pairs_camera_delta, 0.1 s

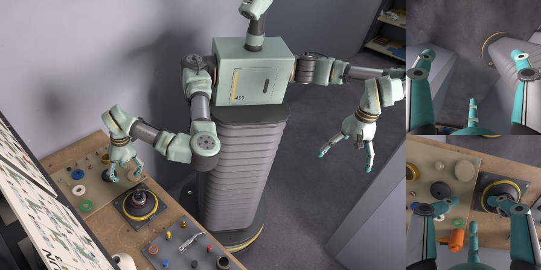R -278 131 1032, -8 75 66, 45 62 -64, 62, tips 0 -39 147, 34 19 147, -34 19 146. L 458 55 939, -5 72 70, -99 5 -13, 142, tips 0 82 147, 71 -41 147, -71 -41 147. Base. Camera 929, 5 -72 -69

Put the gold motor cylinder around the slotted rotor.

R: position x=-45 y=-28 z=+50 rotation rx=+1.4 ry=-1.3 rz=-2.2 grip=+1 thumb thumb_x=+0 thumb_y=+0 thumb_z=+0 index index_x=+0 index_y=+0 index_z=+0 middle middle_x=+0 middle_y=+0 middle_z=+0 | L: position x=+0 y=+0 z=+0 rotation rx=+0.0 ry=+0.0 rz=+0.0 | base forward=+0 left=+0 turn_left=+0.0
